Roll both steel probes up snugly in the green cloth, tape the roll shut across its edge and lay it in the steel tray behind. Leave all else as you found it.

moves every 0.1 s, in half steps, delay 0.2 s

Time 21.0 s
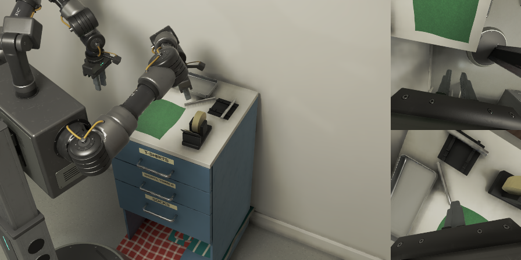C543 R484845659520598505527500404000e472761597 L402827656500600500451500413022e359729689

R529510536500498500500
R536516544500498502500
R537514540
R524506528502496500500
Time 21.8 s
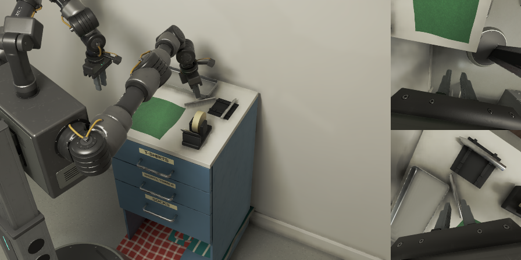C543 R492848668518598506529500404024e457771606 L402827656500600500451500413022e359729689

hold
hold
hold
hold
R500500498
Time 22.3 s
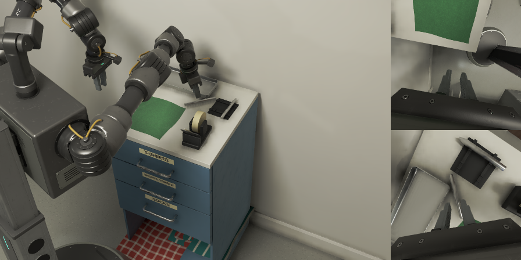C543 R492848668519598506529500404024e457771606 L402827656500600500451500413022e359729689

R501500496
hold
hold
R500500500
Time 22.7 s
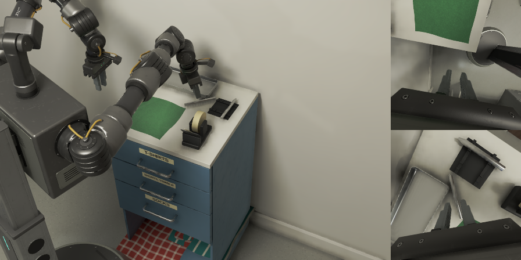C543 R493848668519598506529500404024e458770606 L402827656500600500451500413022e359729689

hold
R500510500
R500528498
R502544498500498500500
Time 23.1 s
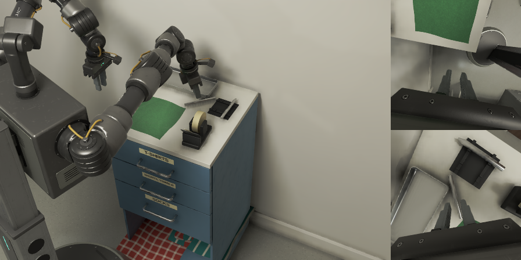C543 R493848668519598506529500404024e458770606 L402827656500600500451500413022e359729689

R502548498
R502538498
hold
R500502500
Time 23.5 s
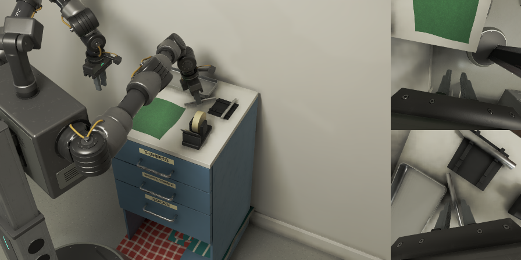C543 R493857667519598506530500405024e458775606 L402827656500600500451500413022e359729689

hold
R500500500
hold
hold
R500500500500500500476
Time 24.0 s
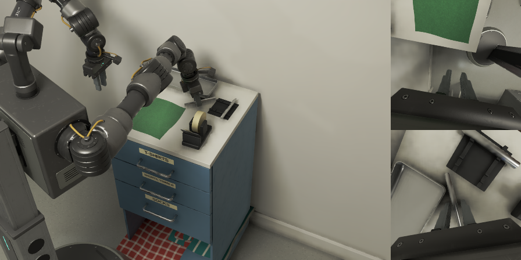C543 R493858667519598506530500405024e458777606 L402826656500600500451500413022e359729689

hold
hold
hold
hold
hold
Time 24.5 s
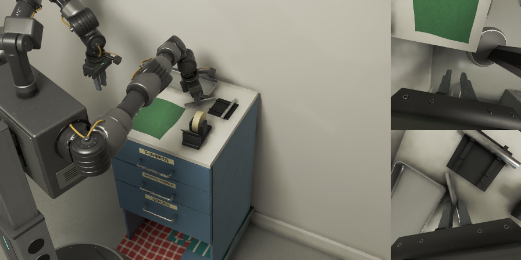C543 R493858667519598506530500405012e458777606 L402827656500600500451500413022e359729689

R496482499
R492454497
R473440490500514500500
R440452481500538500500
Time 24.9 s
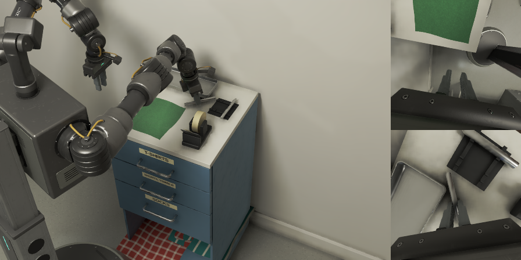C543 R493856667519598506530500405011e458776606 L402827656500600500451500413022e359729689

R413468473500556500500
R400482468500564500500e494464499
R396492463500560502500e492460499
R399504455498550502500e490458497
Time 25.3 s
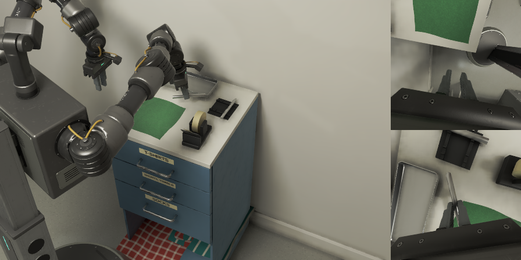C543 R480847664520598501501501400011e461766604 L402826656500600500451500413022e359729689

R402514450498540502500e490462497
R401522444498534502500e490472499
R407526444500530502500e496494501
R414528449500530502500e491502505
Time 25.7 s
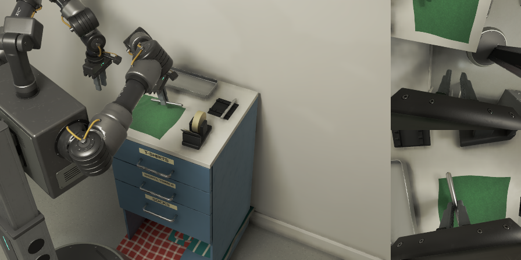C543 R459848655519598494468501405011e459758604 L402826656500600500451500413022e359729689

R433532460498524502500e485504508
R461540476e484514510
R483536490
R497518495500500500500
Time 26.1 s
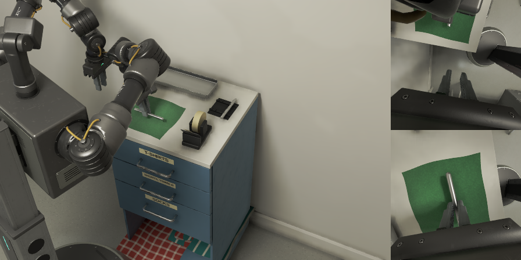C543 R443854645517598490451500413011e457757604 L402826656500600500451500413022e359729689

hold
R500500498
hold
hold
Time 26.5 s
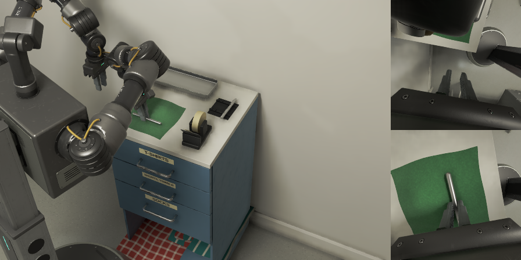C543 R442858645517598490451500413011e456759605 L402827656500600500451500413022e359729689

hold
R500500502
hold
hold
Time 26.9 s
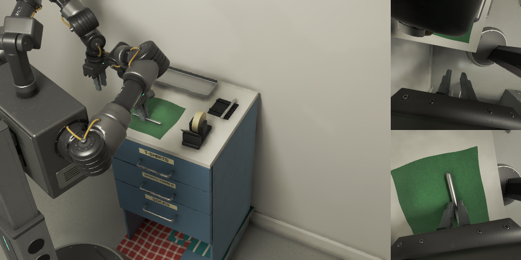C543 R442858645517598490451500413011e456759605 L402827656500600500451500413022e359729689

hold
R500502498500500500521
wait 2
R500502500
hold
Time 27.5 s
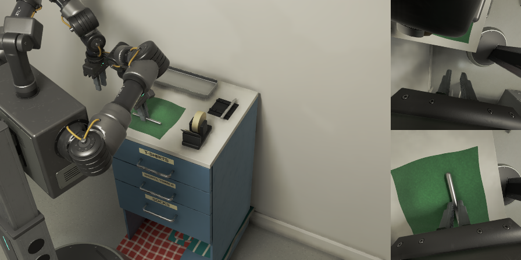C543 R442858645517598490451500413016e456760605 L402826656500600500451500413022e359729689

hold
R504484501
R512452504500496500500
R539438512500482500500
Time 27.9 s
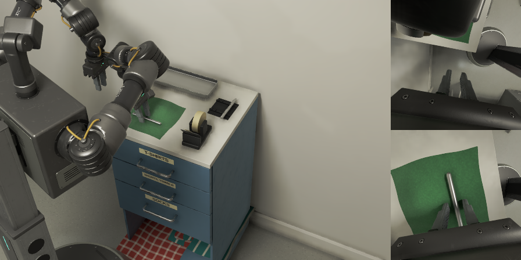C543 R442858645517598490451500413032e456760605 L402827656500600500451500413022e359729689

R572450520500460500500
R597468528500444500500
R609478532500438500500
R611480532500438500500e540488473
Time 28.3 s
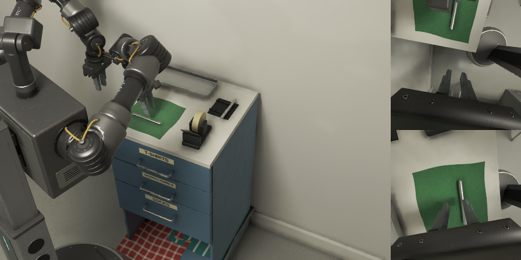C543 R450848647518598493464500407032e459752602 L402826656500600500451500413022e359729689

R611478530502438500500e546500474
R610482524502438500500e548506473
R611486518502436498500e548510473
R610492510500438498500e549516471
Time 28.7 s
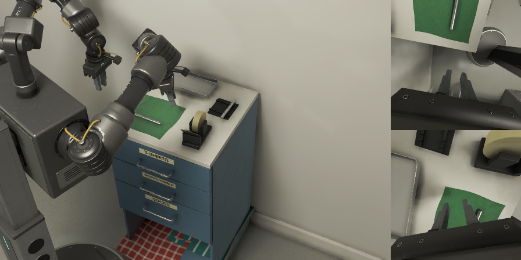C543 R472843654519598501508500400032e467749597 L402827656500600500451500413022e359729689

R611498504500438498500e549520469
R611500498500438500500e549528467
R610500495502438500500e542532474
R608502493502440500500e531540484
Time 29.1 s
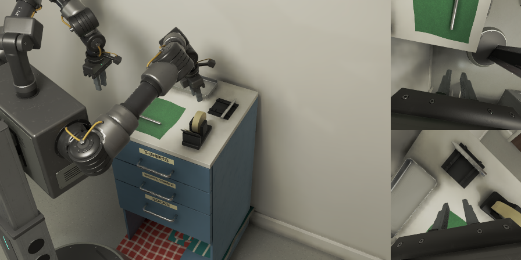C543 R496842656517598510551500414032e477752591 L402826656500600500451500413022e359729689

R604502495500442500500e512546502
R579502495500454498500e494538511
R542500500500474498500
R512498502
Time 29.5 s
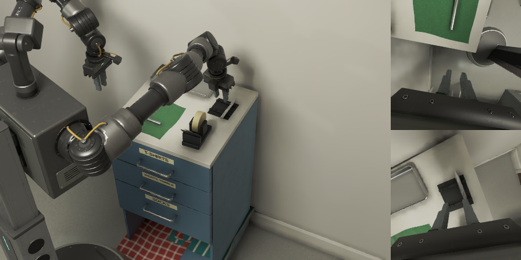C543 R519842655510598516582501443032e483761588 L402826656500600500451500413022e359729689

R500498500
hold
hold
hold
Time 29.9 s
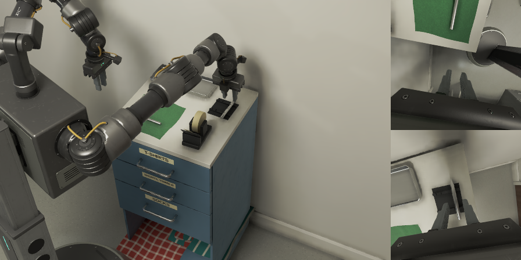C543 R524842655509598517588500453032e482764590 L402827656500600500451500413022e359729689

R500526500
R498552500
R498568500
R498562500
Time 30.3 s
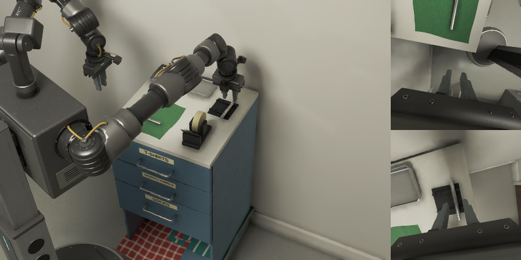C543 R524843655509598517588500453032e482764589 L402826656500600500451500413022e359729689

R498540500
hold
hold
hold
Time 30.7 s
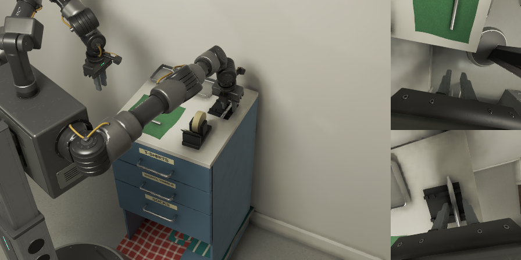C543 R524856655509598517588500453032e482772590 L402827656500600500451500413022e359729689

hold
hold
R500500500500500500468
hold
hold
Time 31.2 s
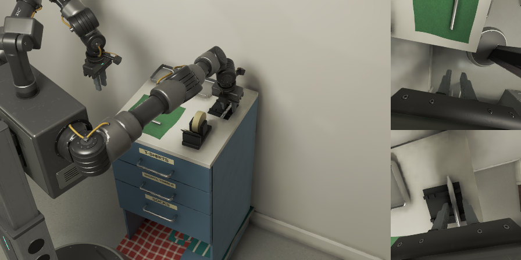C543 R524856655509598517588500453032e482772590 L402827656500600500451500413022e359729689

hold
hold
hold
hold
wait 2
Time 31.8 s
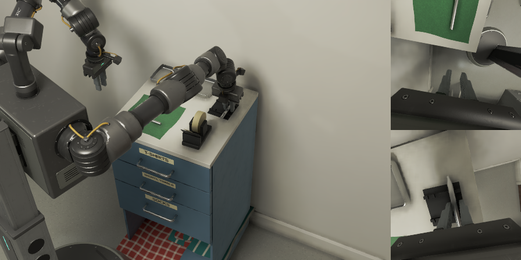C543 R523856655509598517588500453012e482773590 L402827656500600500451500413022e359729689

hold
R498482500
R490452499500502500500e507468493
R468444497500518500500
R430462496500546500500
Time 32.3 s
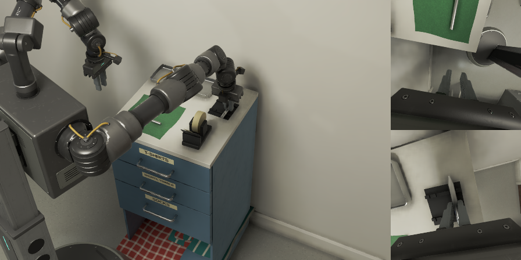C543 R523855655509598517588500453011e482772590 L402827656500600500451500413022e359729689

R402480494500568500500
R387488496500576500500
R386494494500576502500e477482519
R384496494498574502500e459476533
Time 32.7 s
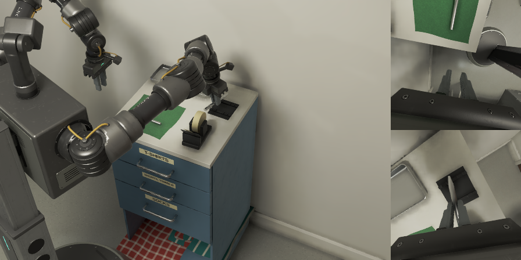C543 R508846654515598514566500425011e485764586 L402826656500600500451500413022e358729689

R383498487498574502500e451468535
R381504481500570502500e449468535
R387510472500562500500e451468529
R388516464498554502500e454476528
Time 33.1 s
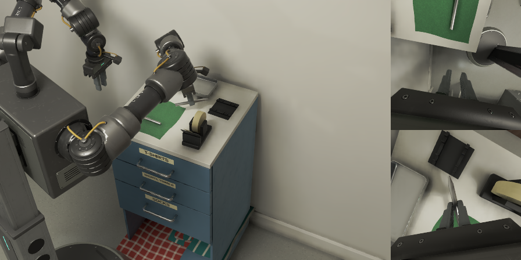C543 R487845653519598505524501403011e479759591 L402827656500600500451500413022e359729689

R391520458498550502500e460490525
R391522456498550502500e462496523
R393522459500550502500e462500523
R397522459500548502500e458500524
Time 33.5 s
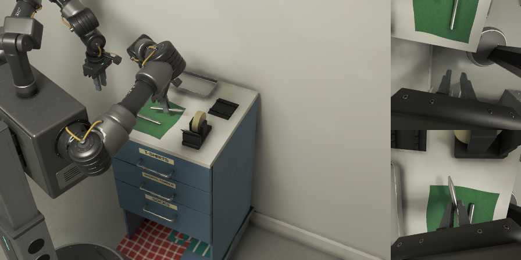C543 R461849645520598496479500402011e470754597 L402827656500600500451500413022e359729689

R420528466500536500500e467512522
R456536482498518500500e477522517
R483536494
R496520497500502502500
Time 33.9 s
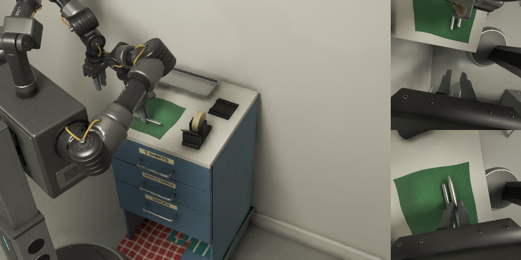C543 R442854637518598491452501412011e462755601 L402826656500600500451500413022e359729689

hold
hold
hold
R500502500500500500510
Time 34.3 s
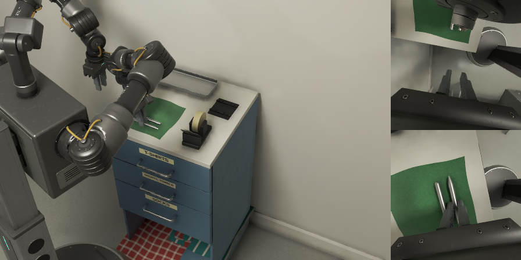C543 R441858637517598490450500413011e461758603 L402827656500600500451500413022e359729689

hold
hold
hold
hold
hold
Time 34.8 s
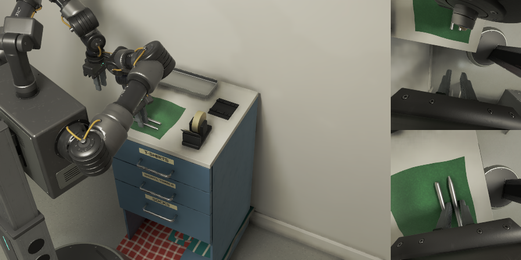C543 R441858637517598490450500413021e461758603 L402826656500600500451500413022e359729689

R500486498 L514516488
R503460492 L537544465
R518454476503500507500 L556566447
R533472452508500515500 L563572440
R543488435511500522500 L565572441
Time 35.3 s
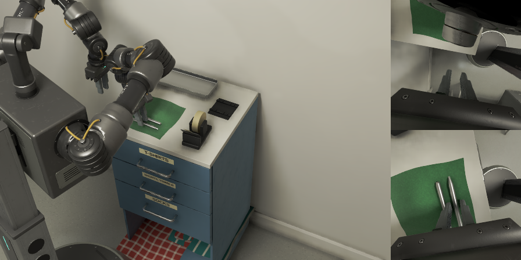C543 R441854637517598490450500413021e462755602 L405831653500600500451500413022e365732688

R542494429513500524500 L561570442e591552456
R532498444510500518500 L545554456
R516498472505500509500 L521526477
R503498492 L505508495
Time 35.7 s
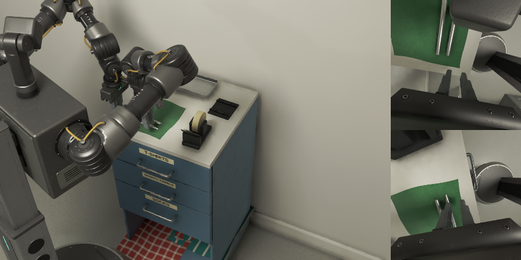C543 R449850625504600498450500413021e482752586 L419846641499600500451500413022e386743680

hold
hold
hold
hold
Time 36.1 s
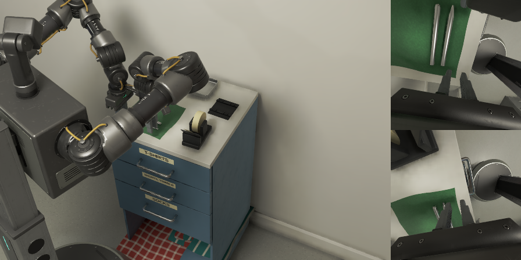C543 R451850621500600500451500413021e488753581 L421850638500600500451500413022e390746678

hold
R500518502 L500518500
R504536503 L502536500
R506546501 L506546499
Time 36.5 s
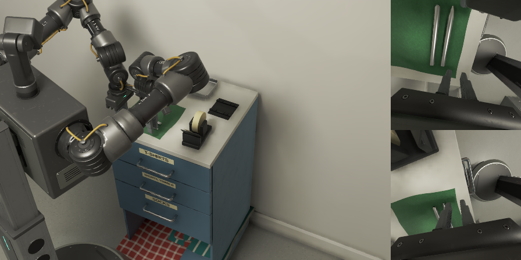C543 R451850621500600500450500413021e488753581 L422850637500600500451500413022e390746678

R508542499e501528506 L506542499
R502526498e499514504 L502526498
hold
hold
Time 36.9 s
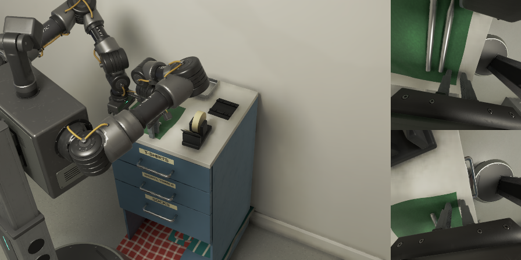C543 R452858621500600500450500413021e488759582 L423858637500600500451500413022e393753678

hold
hold
R502508500500498502497 L500506502500500502497
hold
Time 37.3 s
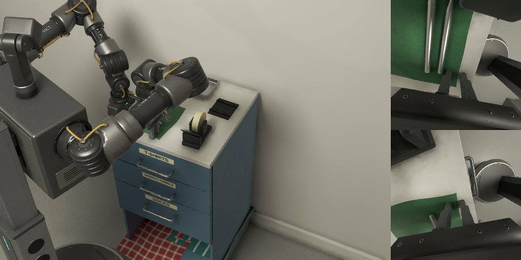C543 R452858621500600500450501413021e488759582 L422858637500600500451501413022e393754678

hold
R500506498498500500497 L500506500498500500497
hold
R500508498498500502497 L498506500498500502497
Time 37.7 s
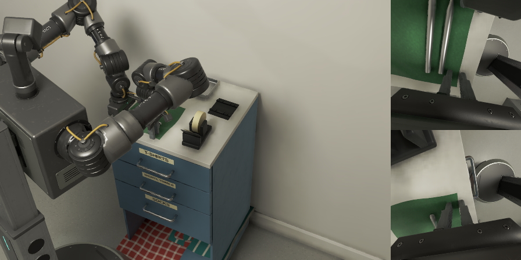C543 R452858621500600501451501413018e488759582 L423858637500600501451501413019e393754678

L500506500500500502500
R500508498498500502497 L500506500500500502497
hold
R500508498498500500497 L498506500498500500497
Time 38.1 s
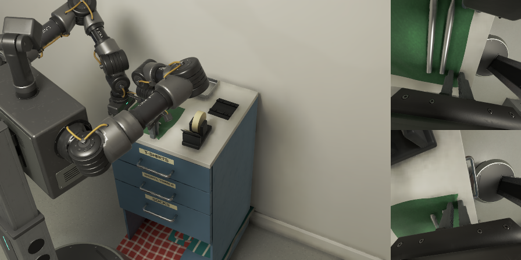C543 R452858621500600501451501413012e488759582 L423858637500600500451500413013e393754678

hold
L498506500500500502497
hold
hold
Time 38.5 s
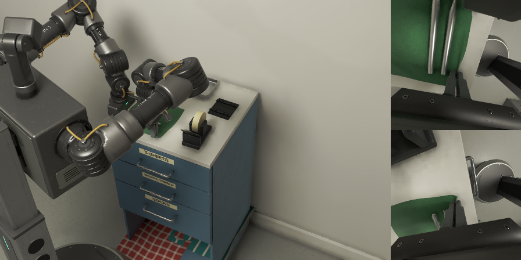C543 R452858621500600500451500413003e488759582 L423858637501600500451501413005e393754678

hold
hold
R504490503 L501488504498500500509
R507474507 L505472511
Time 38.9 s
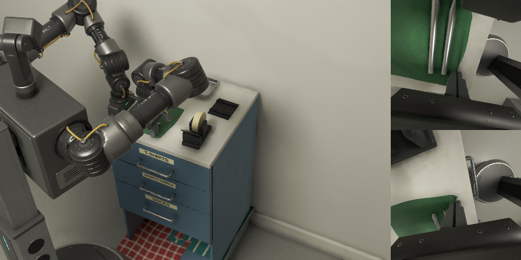C543 R452858621500600500451500413003e488759582 L423858637500600501451501413001e393754678

R510462518500502500497 L509462520
R511464522 L513464524
R514474528 L516474529
R518486531500500500509 L518484533e490482503
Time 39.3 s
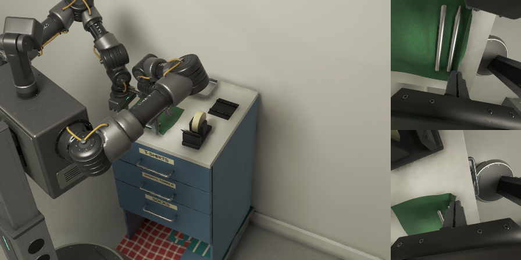C543 R453853624500600500451500413002e488756582 L424853640500600500451500413001e391750679

R520494533 L520494533
R518500531 L518500531
R514508526 L514510528
R512514526 L514514526
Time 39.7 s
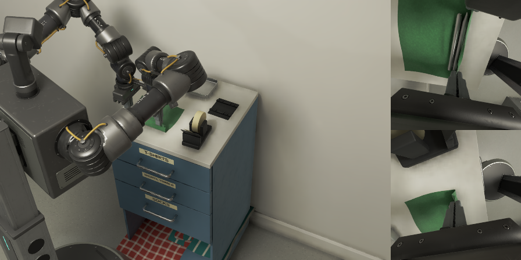C543 R457850630500600500451500413002e486753583 L428850647500600500451500413002e388747680

R513518524 L515516524
R513518522 L513516522502500500500
R508510513 L508512513
hold
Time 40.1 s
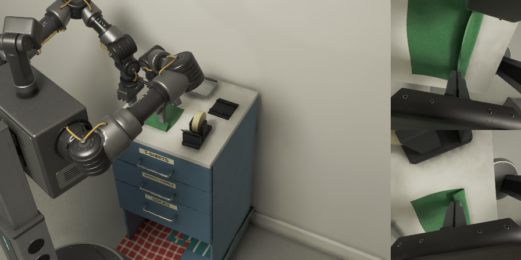C543 R460853635500600500451500413002e484756586 L431852651500600500451500413002e388749681

hold
L498498500
hold
R500502500500500500520 L500500500500500500520
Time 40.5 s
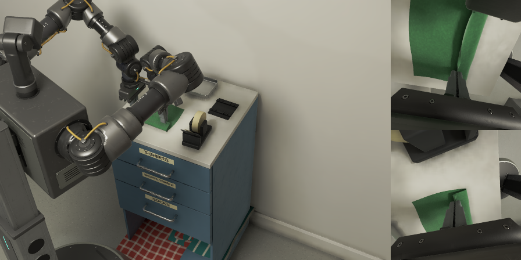C543 R461854637500600500451500413002e484757586 L432854653500600500451500413002e388750681

hold
R500500500
L500500500
hold
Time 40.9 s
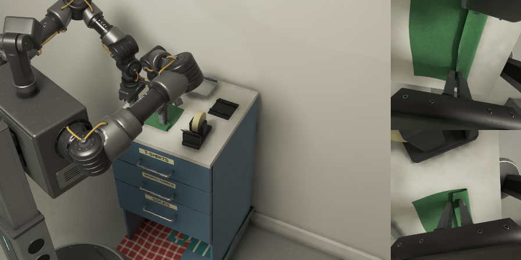C543 R461854637500600500451500413022e484757586 L432854653500600500451500413014e388750681

R502484502 L502486502
R503464507e494472497 L503464507
R513464524e485472506 L513462524
R524482544 L524480544
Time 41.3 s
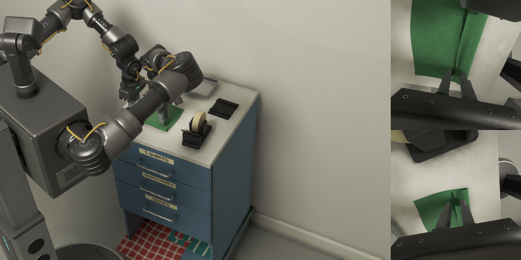C543 R461852637500600500451500413022e484757586 L432852654500600500451500413022e388750681

R533498563 L534500561
R540506572 L540510572
R542510575 L542510575e511512495
R541510570 L541506570e516512490
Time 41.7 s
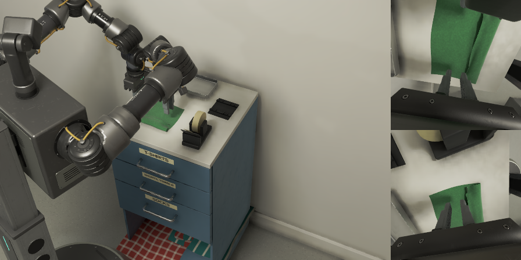C543 R465848645500600500451500413022e479754590 L436848661500600500451500413022e387747681

R529504551 L529502549e513510492
R514502526 L513502524
L503502507500500500500
R500500500
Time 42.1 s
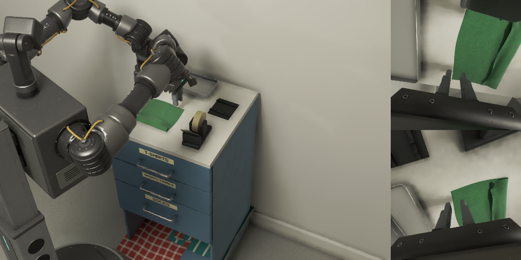C543 R474850659499600500451499413022e468760599 L444849676500600500451500413022e389750680

hold
hold
R500518500 L498516498
R498536498 L499534496
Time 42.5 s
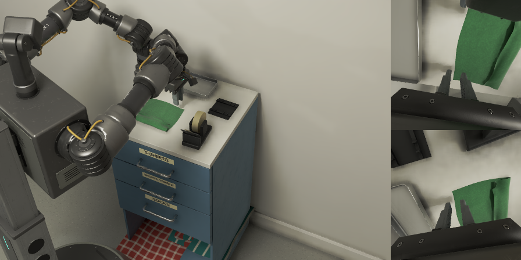C543 R474850660500600500451500413022e467761600 L445850676500600500451500413022e390751680

R498544498 L499544496
R500540498 L498542498
R500524500 L498524498
hold
